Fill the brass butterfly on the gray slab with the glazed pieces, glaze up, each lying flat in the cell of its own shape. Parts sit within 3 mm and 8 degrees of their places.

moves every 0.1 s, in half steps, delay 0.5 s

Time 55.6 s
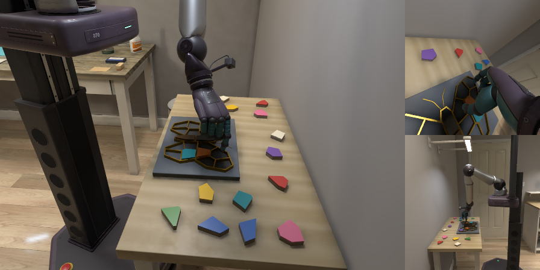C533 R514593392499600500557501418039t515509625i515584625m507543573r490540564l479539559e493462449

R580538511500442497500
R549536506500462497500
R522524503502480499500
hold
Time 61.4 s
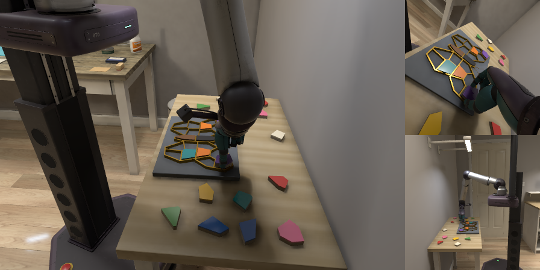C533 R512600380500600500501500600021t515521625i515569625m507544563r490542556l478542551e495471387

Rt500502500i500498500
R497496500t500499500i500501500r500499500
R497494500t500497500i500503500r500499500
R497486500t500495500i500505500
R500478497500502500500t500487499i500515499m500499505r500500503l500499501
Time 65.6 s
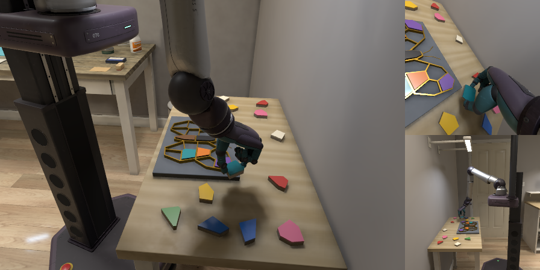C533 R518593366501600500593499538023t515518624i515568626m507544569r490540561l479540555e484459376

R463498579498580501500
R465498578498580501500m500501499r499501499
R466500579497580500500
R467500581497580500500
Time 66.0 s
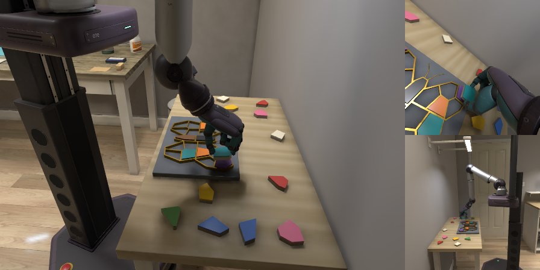C533 R512593380500600501600500493023t515518624i515568626m507544565r491541558l479541552e487455385

R466500582497582500500
R466500582500582500500
R467498584500582500500
R468500585500580500500e484494586
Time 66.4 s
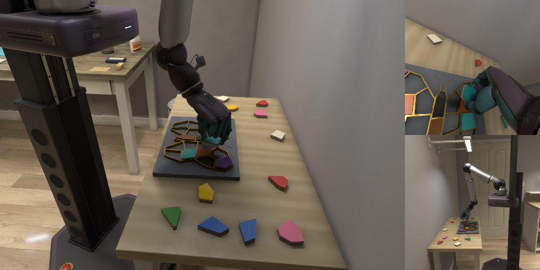C533 R506593395500600501584501446023t515518624i515568626m507544563r490542557l478542551e495455411

R468502585500580500500e490500554
R468506585500580500500e501508522
R471514578500580500500
R474520569500576500500
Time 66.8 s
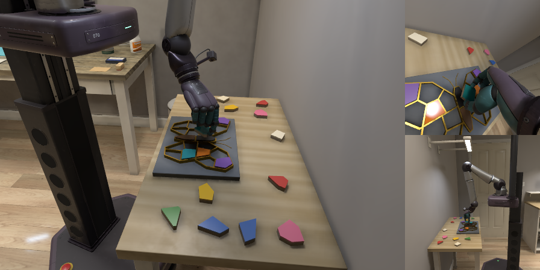C533 R500593408500600500551500414023t515518624i515568626m507545563r490542556l478542551e494455433

R481524549500560500500
R488520531503540500500
R493514515
R496506505502510499500
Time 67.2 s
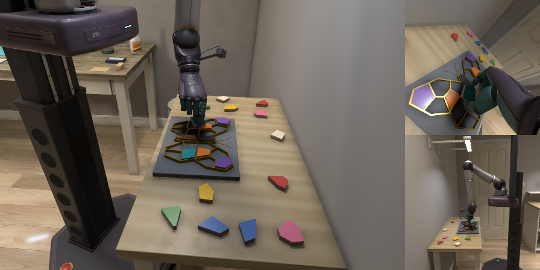C533 R495594421500600500509500400023t515518624i515568626m507545563r490542556l478542551e493455440

hold
hold
R499498498500500500500
hold
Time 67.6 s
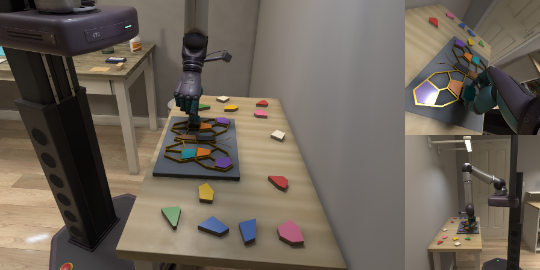C533 R492597428500600500483500401023t515518624i515568626m507545563r490542556l478542551e496459438

hold
R499502498
R499506496
R501510494
R499510496
R498512497
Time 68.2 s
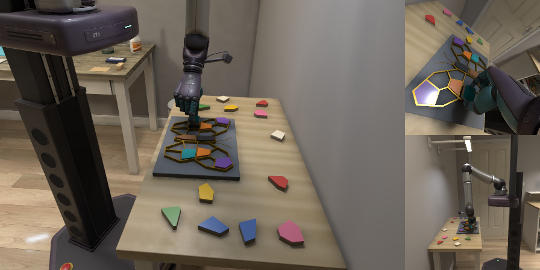C533 R492598428500600500481500402023t515518624i515568626m507545563r490542556l478542551e496460438

R498514497
R499512498
R499508498
hold
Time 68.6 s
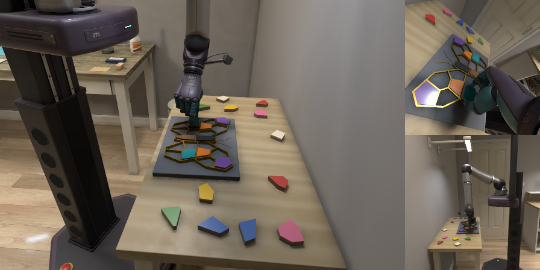C533 R492599428500600500481500402023t515518624i515568626m507545563r490542556l478542551e497461438

hold
hold
Rt502506500i501493499
R499498498t500501500i500498500
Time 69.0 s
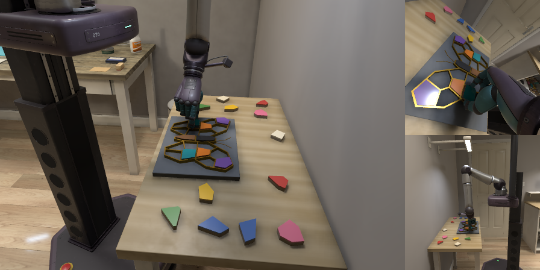C533 R492601427500600500481500402023t515518624i515568626m507545563r490542556l478542551e497463438

R499496498t500498500i500501500
R499494498t500496500i500503500
R497486500t500494500i500509500m500500501r500500501l500500501
R500478503500498500500t500492500i500513499m500499505r500498503
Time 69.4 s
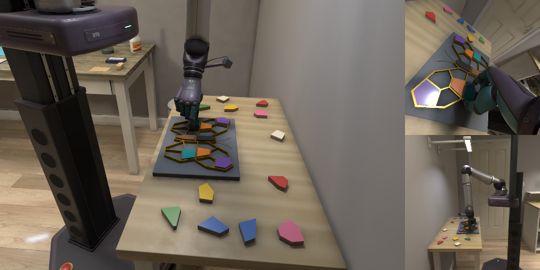C533 R492601427500600500481500402024t515518624i515569626m507545563r490542556l478542551e497464438

R514466512500488500500t500498500i500509499m500500506r500499506l501498505
R534460527500478500500m500500506r500499504l500499504
R565464552500464500500t501502500m500500506r500500503
R592474571500456500500r500500502l500500502e487488529
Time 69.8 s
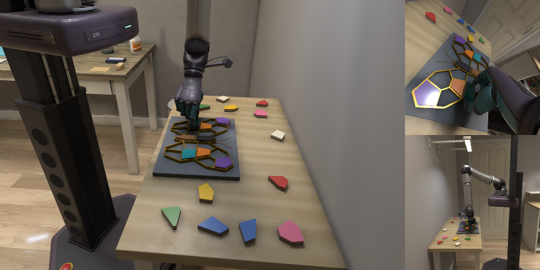C533 R493601427500600500481500402028t514515624i515571626m507545563r490542556l478542551e497463438

R614486588500450500500m499499503
R624492595500446500500i500499500r500500502
R626496598499446498500m500500501r500500502l500500501
R629498599500444497500r500500502l500500501
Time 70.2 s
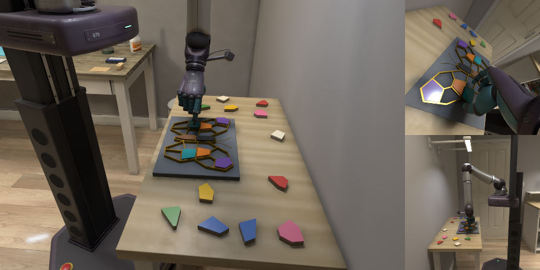C533 R496596430500600500488500401036t514512624i515582625m507544570r490540562l478540556e496459438

R629498599500446497500r500500502
R629498599502446499500l501500501
R629502599502446499500e508548529
R627508596502446499500l501499501
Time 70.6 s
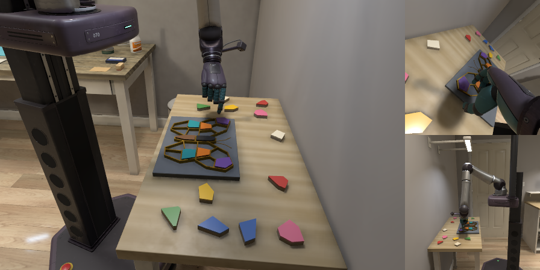C533 R514593444499600500516500401035t515512624i515581625m506543574r490540564l478540557e494459442

R617522593500446497500
R602536579500448497500
R574540557500460497500
R546536536500472497500
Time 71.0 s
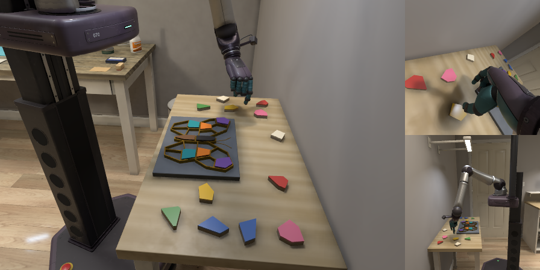C533 R538593463499600500549500413035t515512624i515581625m506544574r490540566l479540559e496466447

R520524517
R506512505
R500504500502498499500
hold
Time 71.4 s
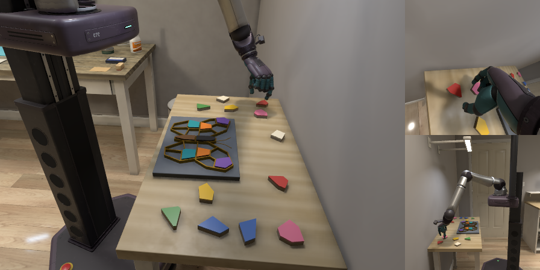C533 R556598477499600499571500430035t515512624i515581625m506544574r490540566l479539559e498478451

hold
hold
hold
hold
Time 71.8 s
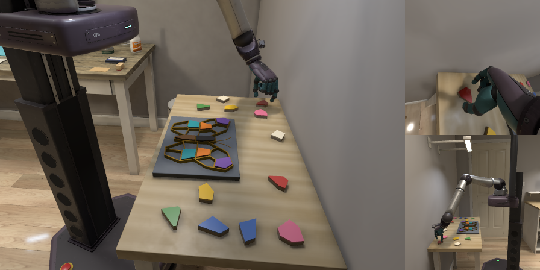C533 R559601479500600500576500435035t515512624i515581625m506544574r490540566l479539559e498482452

hold
R496496498
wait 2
R499498498
hold
R499500498t500505500i500495500
R497512500
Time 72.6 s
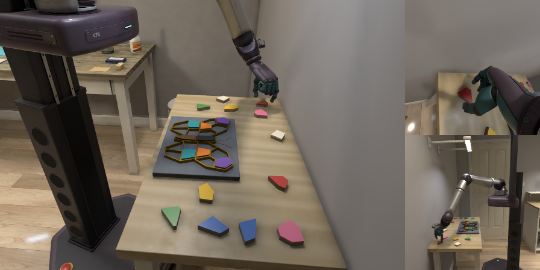C533 R559601479500600500576500435035t515512624i515581625m506544574r490540566l479539559e498481452

R497522500t500505500i500495500
R497528500t500504500i500496500
R496524498t500504500i500496500
Ri500496500
Rt499504500i500496500
Rt499504500i500496500
